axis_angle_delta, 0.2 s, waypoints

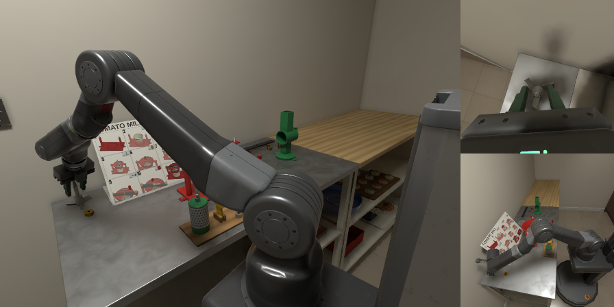R 821 159 64, 42 8 -90, 20 -98 1, 40. Base. Camera -125 323 475, 65 -67 -36, -73 -69 -4

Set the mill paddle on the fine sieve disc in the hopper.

position: 0.0 0.0 -0.2
base: 0.0 0.0 0.0
